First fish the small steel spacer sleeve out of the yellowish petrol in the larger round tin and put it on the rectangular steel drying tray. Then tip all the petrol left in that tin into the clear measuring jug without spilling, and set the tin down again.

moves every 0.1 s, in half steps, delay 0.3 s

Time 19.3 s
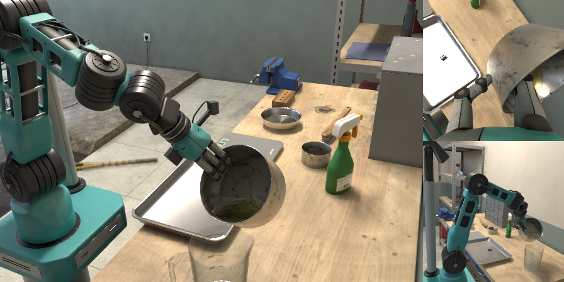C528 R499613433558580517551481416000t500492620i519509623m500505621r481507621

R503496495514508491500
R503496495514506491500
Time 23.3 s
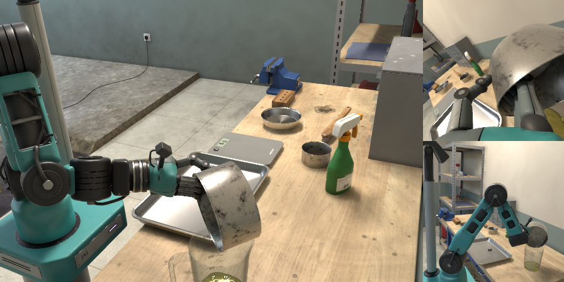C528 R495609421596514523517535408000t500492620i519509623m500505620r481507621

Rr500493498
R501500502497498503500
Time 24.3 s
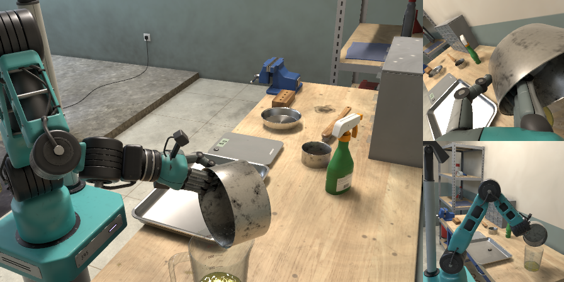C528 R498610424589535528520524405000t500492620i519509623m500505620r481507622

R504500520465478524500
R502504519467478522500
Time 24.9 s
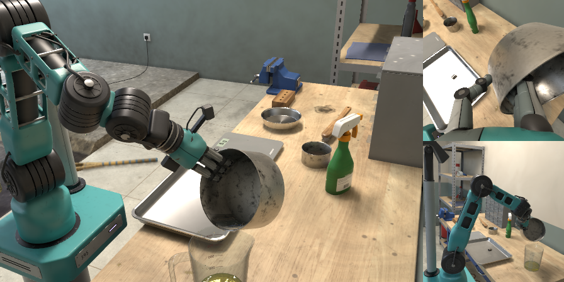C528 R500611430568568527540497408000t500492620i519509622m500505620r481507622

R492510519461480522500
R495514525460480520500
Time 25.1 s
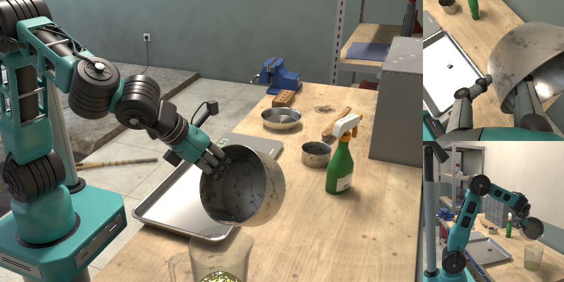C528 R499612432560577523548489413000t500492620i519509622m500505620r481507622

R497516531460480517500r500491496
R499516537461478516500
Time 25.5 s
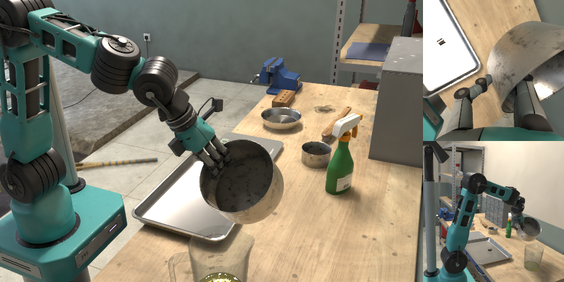C528 R497615436544589507563474427000t500492620i519508622m500505620r481508622

R528518537466468509500
R538518534469466507500
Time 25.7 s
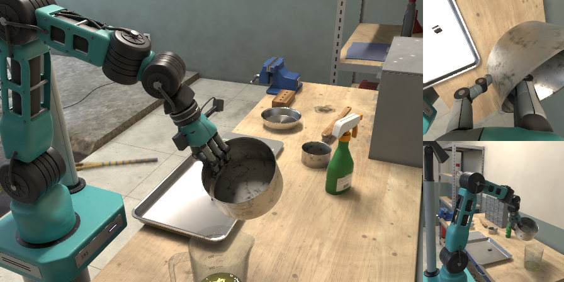C528 R497616440539592498570469436000t500492620i519508622m500505620r481508622

R545518536473462504500
R548520536474460503500
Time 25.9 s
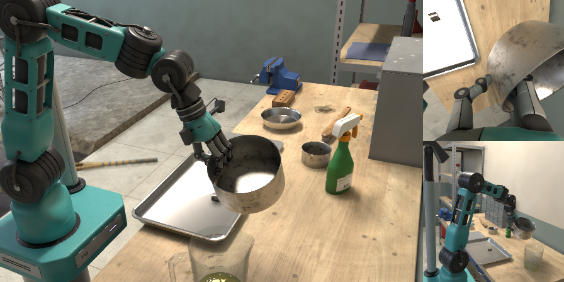C528 R499618444536593490578464449000t500492620i519508622m500505620r481508622

R551524533474460503500
R552534532475462505500
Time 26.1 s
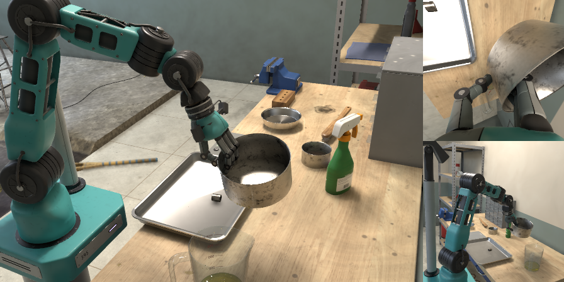C528 R503620448535592484585461463000t500492620i519508622m500505620r481508622

R558554530477462503500
R562574525481466502500t500517492i500491496r500489495
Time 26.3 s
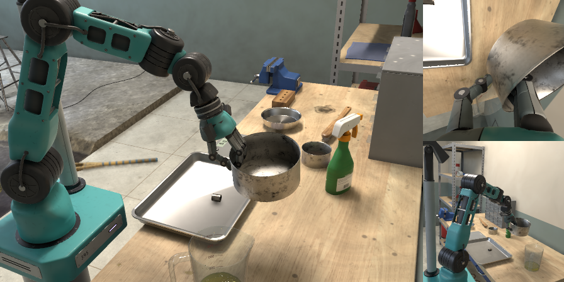C528 R507622451536591482589460476000t500492620i519508622m500505620r481508622

R561586517488474502500
R556592511494482502500
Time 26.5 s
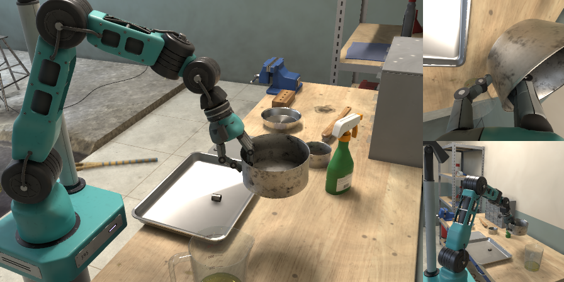C528 R514627455538590478592461497000t500492620i519507622m500505620r481508623

R551596505498486501500
R545592502500490500500
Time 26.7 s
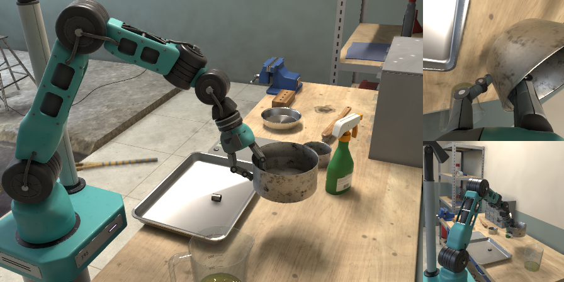C528 R521635458539589477592462510000t500492620i519507622m500505620r481508623

R534580501500492500500
R523564502
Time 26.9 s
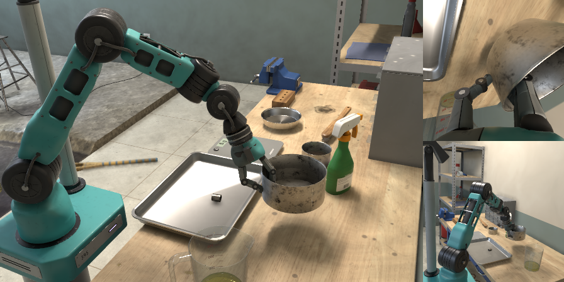C528 R527646459539589478592464516000t500492620i519507622m500505620r481508623

R510548500500498497500
R503536500
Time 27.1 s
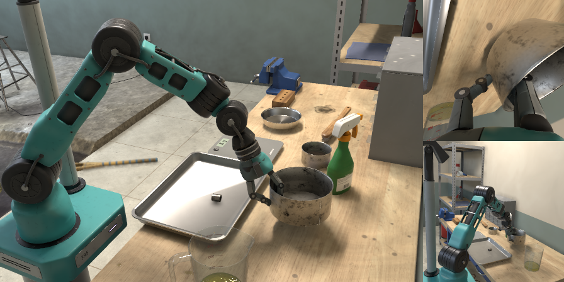C528 R532655459540589479591464520000t500492620i519507622m500505620r481508623

R500526500
R500518500
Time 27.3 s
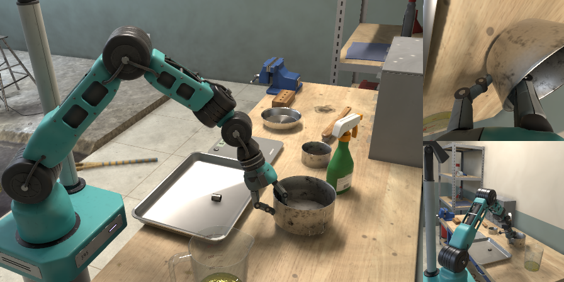C528 R534662459540589479591464521000t500492620i519507622m500505620r481508623

R500508500
hold
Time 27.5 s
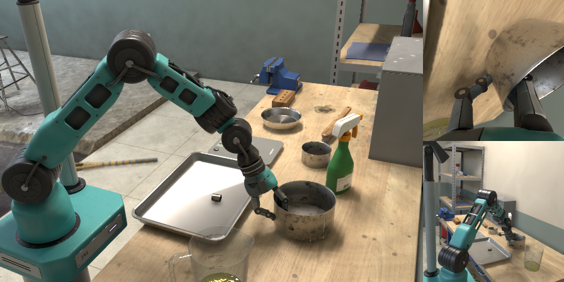C528 R534665459541589479591463521000t500492620i519507622m500505620r481508623

hold
Ri500492496r500488494
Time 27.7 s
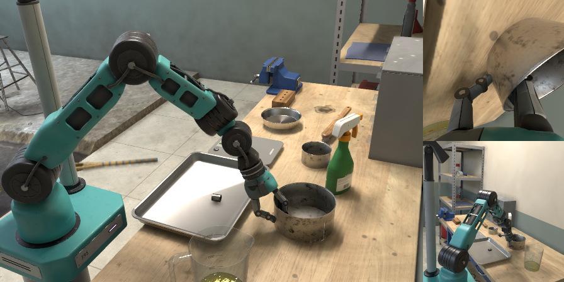C528 R534666459541589479590463521000t500492620i519507622m500505620r481509623

hold
hold
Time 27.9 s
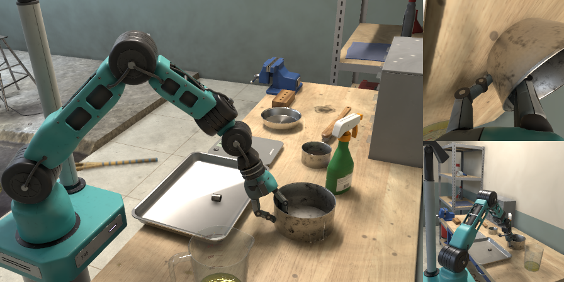C528 R534666459541589480590463521000t500492620i519507622m500505620r481509623

hold
R500504500501500502500t500508496i500496498m500493496r500494497
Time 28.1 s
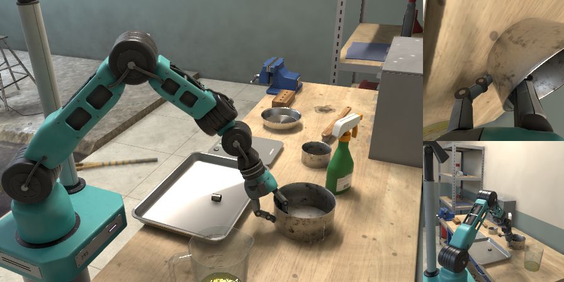C528 R534666459541589480590463521000t500492620i519508622m500505620r481509623

Rt500499500i500499500m500499500r500499500
Ri500501500m500501500r500501500
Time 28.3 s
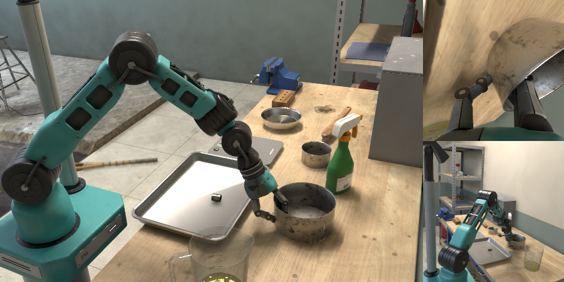C528 R534666459541589480590463521000t500492620i519508622m500505620r481509623

Rt500499500
Rt500499500i500501500
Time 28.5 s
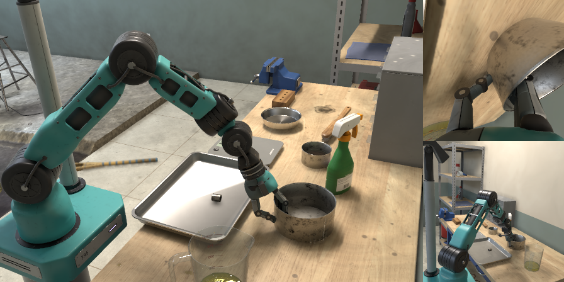C528 R534666459541589480591463521000t500492620i519508622m500506621r481509623

Rt500499500i500501500m500501500r500501500
Rt500495500i500505500m500505500r500505500
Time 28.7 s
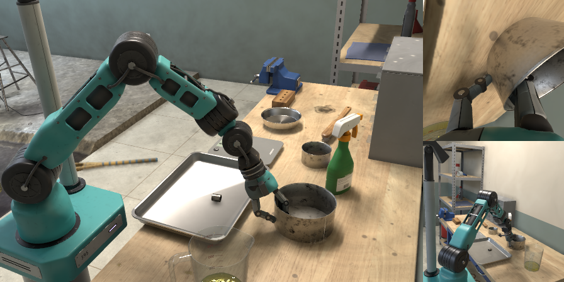C528 R534666459541589480591463521001t500491620i519509622m500506621r481510623

Rt500492501i500507500m500509501r500506500
Ri500508500
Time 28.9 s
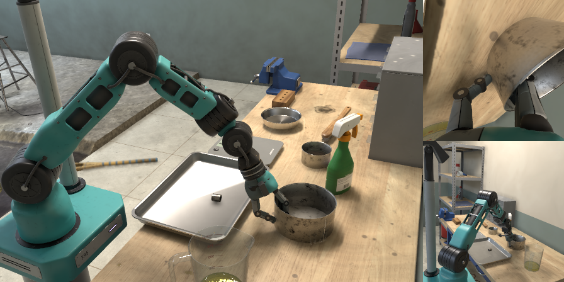C528 R534667459541589480591463521002t500490620i519510622m500507621r481511623

Ri500506501m500505502
R500494500t500496501m500504502r500502500
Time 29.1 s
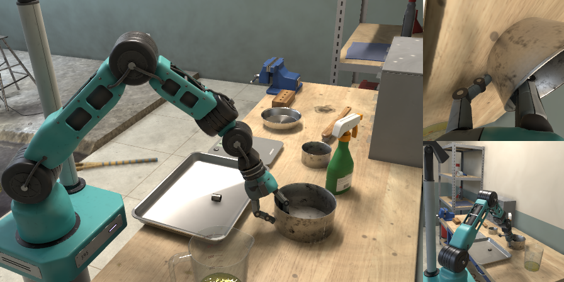C528 R534667459541589480591463521007t500488620i519512622m500509621r481513623

R500482500t500494501i500504501m500506501r500505500
R500464500t500491500i500507500m500509500r500508500
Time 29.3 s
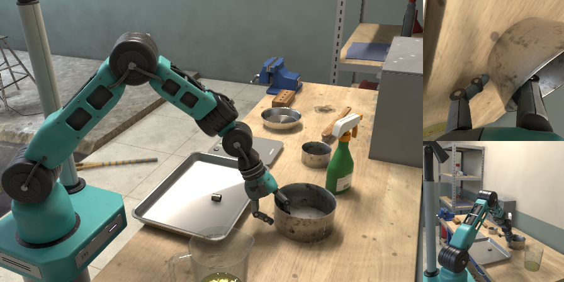C528 R534667459541589480591463521016t500484621i519517622m500515622r481516623

R500448500t500489500i500510500m500511500r500511500
R497432500t500487500i500511500m500512500r500512500
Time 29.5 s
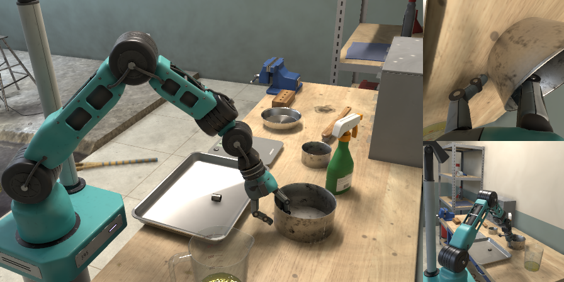C528 R534666459541589480591463521020t500482621i519519623m500517623r481517623

R494422499t500487500i500512500m500512500r500512500
R485418497t500489500i500509500m500510500r500509500
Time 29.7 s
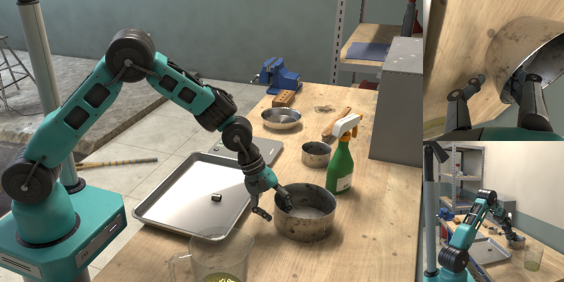C528 R534662459541589480591463521030t500477622i519523623m500522623r481522623

R471424493t500493500r500506500
R464434491
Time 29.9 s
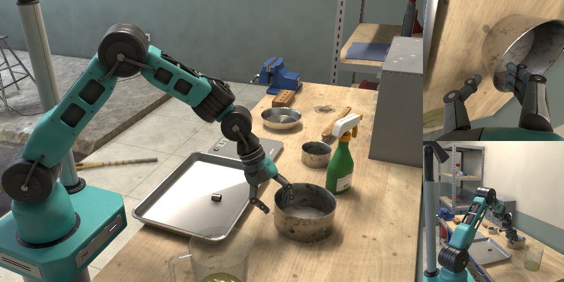C528 R533654459541589480591463521043t500471622i519529623m500529623r481529623

R467448491
R478466495
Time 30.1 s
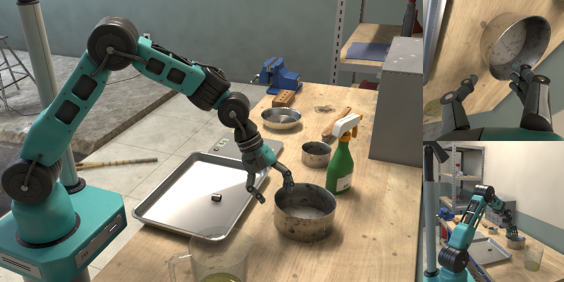C528 R531645459541589480591463521056t500464622i519535623m500535623r481535623

R489486499
hold
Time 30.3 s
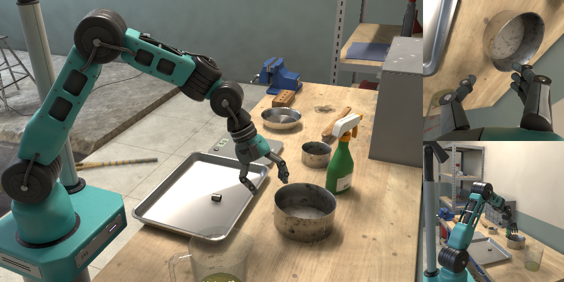C528 R528639458541589480591463521059t500463622i519536623m500536623r481536623

R500500500
hold
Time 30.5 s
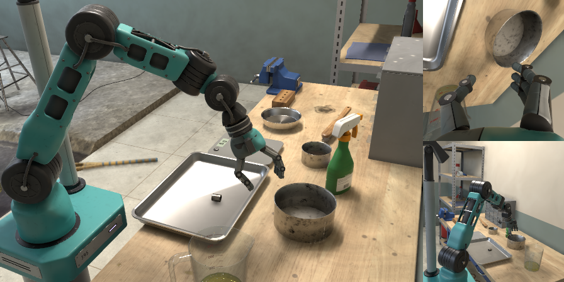C528 R525636457541589480591463521060t500462622i519536623m500537623r481536623

hold
hold
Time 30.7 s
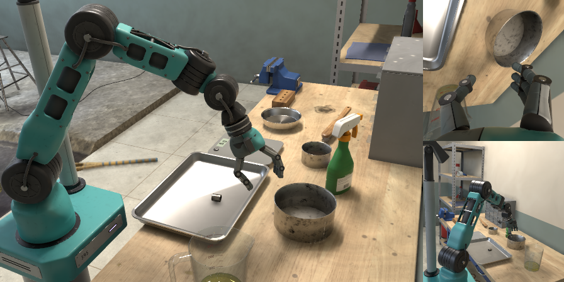C528 R525636457541589480591463521060t500462622i519536623m500537623r481536623

hold
hold
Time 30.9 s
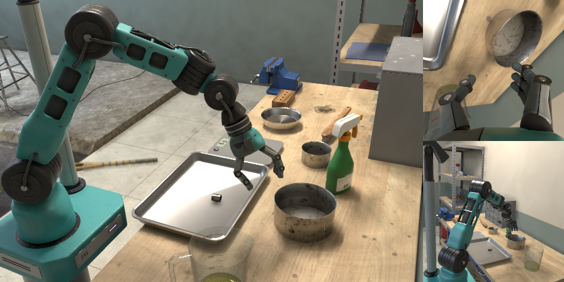C528 R525636457541589480591463521060t500462622i519536623m500537623r481536623

hold
hold
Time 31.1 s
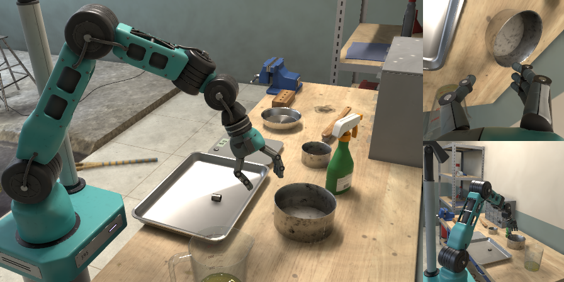C528 R525636457541589480591463521060t500462622i519536623m500537623r481536623

hold
hold
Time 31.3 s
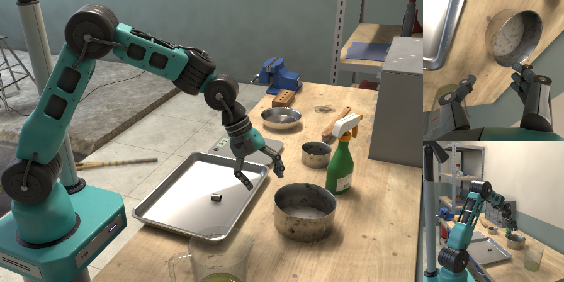C528 R525636457541589480591463521060t500462622i519536623m500537623r481536623

hold
hold
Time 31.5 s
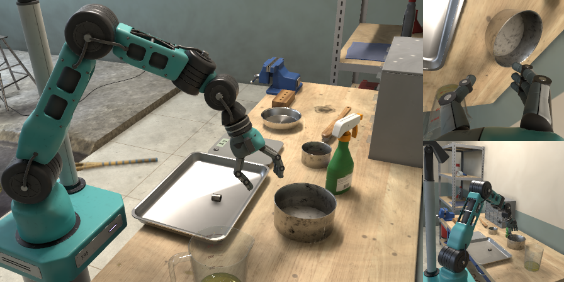C528 R525636457541589480591463521060t500462622i519536623m500537623r481536623

hold
hold
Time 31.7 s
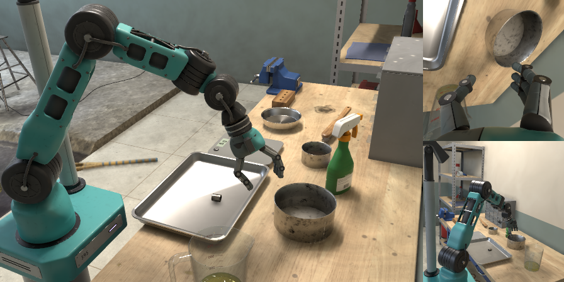C528 R525636457541589480591463521060t500462622i519536623m500537623r481536623

hold
hold
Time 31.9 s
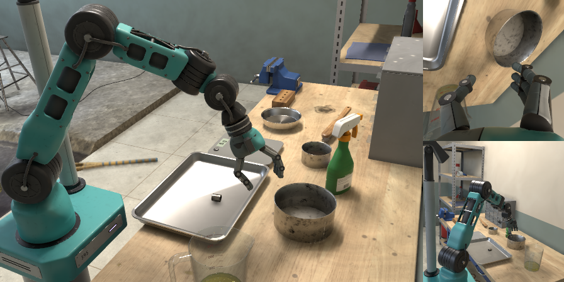C528 R525636457541589480591463521060t500462622i519536623m500537623r481536623

hold
hold
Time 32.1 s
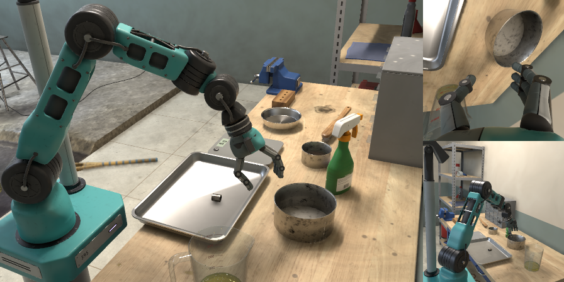C528 R525636457541589480591463521060t500462622i519536623m500537623r481536623

hold
hold
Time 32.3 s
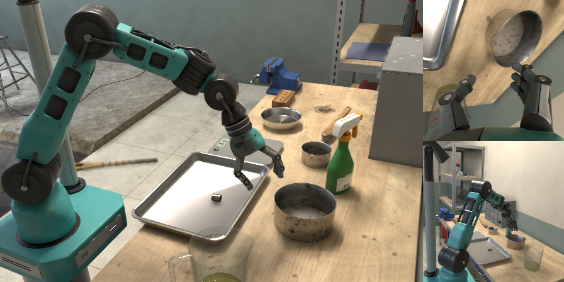C528 R525636457541589480591463521060t500462622i519536623m500537623r481536623

hold
hold
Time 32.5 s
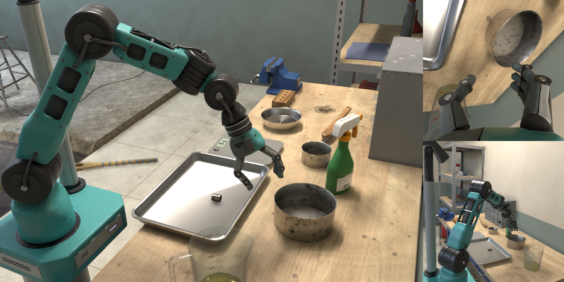C528 R525636457541589480591463521060t500462622i519536623m500537623r481536623

hold
hold
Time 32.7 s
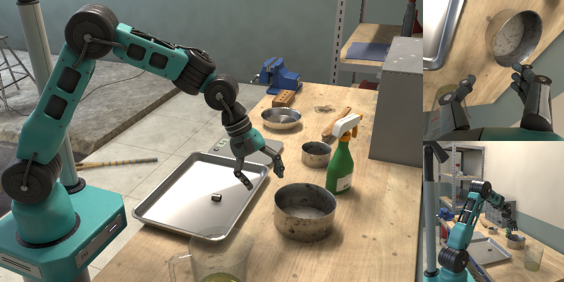C528 R525636457541589480591463521060t500462622i519536623m500537623r481536623

hold
hold
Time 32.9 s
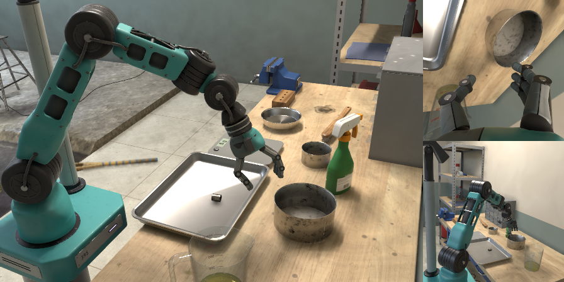C528 R525636457541589480591463521060t500462622i519536623m500537623r481536623

hold
hold
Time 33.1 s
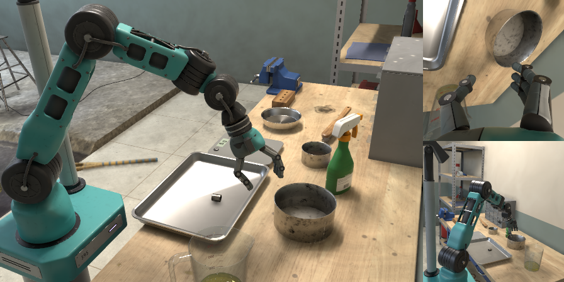C528 R525636457541589480591463521060t500462622i519536623m500537623r481536623

hold
hold
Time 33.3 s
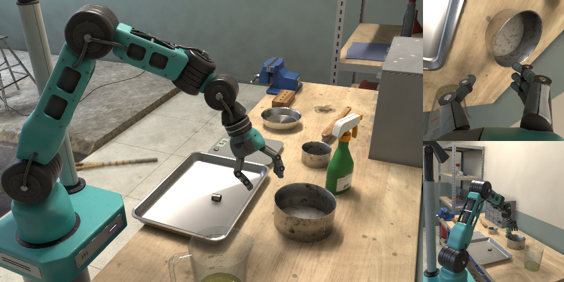C528 R525636457541589480591463521060t500462622i519536623m500537623r481536623

hold
hold
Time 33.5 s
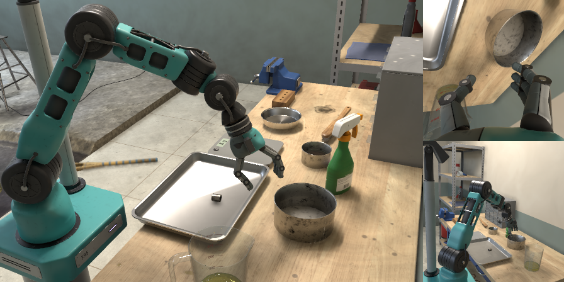C528 R525636457541589480591463521060t500462622i519536623m500537623r481536623

hold
hold
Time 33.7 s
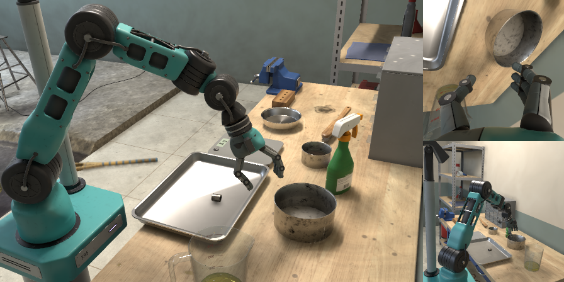C528 R525636457541589480591463521060t500462622i519536623m500537623r481536623

hold
hold
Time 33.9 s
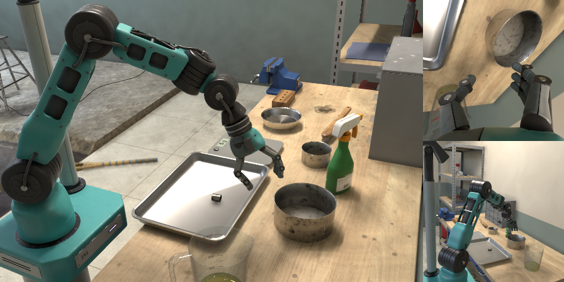C528 R525636457541589480591463521060t500462622i519536623m500537623r481536623

hold
hold
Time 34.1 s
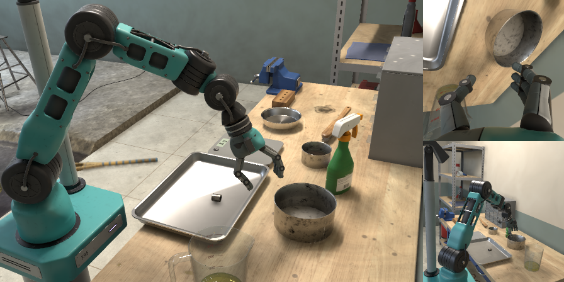C528 R525636457541589480591463521060t500462622i519536623m500537623r481536623

hold
hold
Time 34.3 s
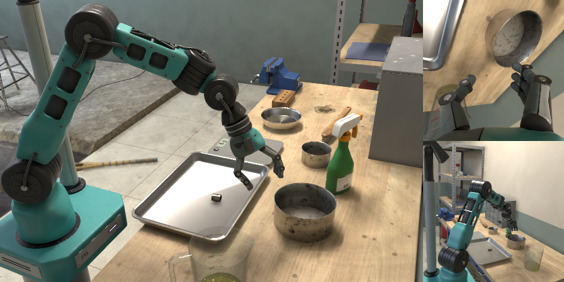C528 R525636457541589480591463521060t500462622i519536623m500537623r481536623

hold
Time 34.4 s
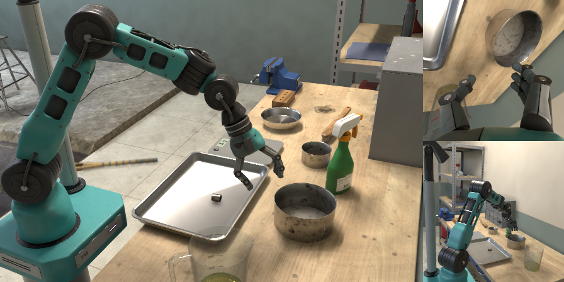C528 R525636457541589480591463521060t500462622i519536623m500537623r481536623

hold
hold
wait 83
done
